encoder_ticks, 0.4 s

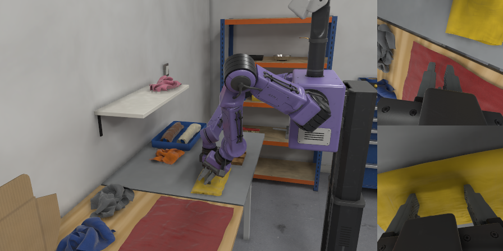R joints 86 11 62 84 -71 -71 94, 464 -3 14, 0 0 -100, -1 -100 0, 80. L joints 131 29 14 136 -152 -46 67, 442 195 110, 59 -12 -80, -81 -8 -58, 18. Torso joints 807. Base. Camera 148 1323 732, 28 -90 -32, -96 -29 -3
3023,2172,2750,3000,1235,1236,3121,80,3538,2377,2208,3595,324,1525,2807,18,807,0,0,2048

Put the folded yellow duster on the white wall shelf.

3017,2171,2748,2996,1230,1241,3118,77,3539,2376,2208,3593,325,1529,2806,18,806,0,0,2048
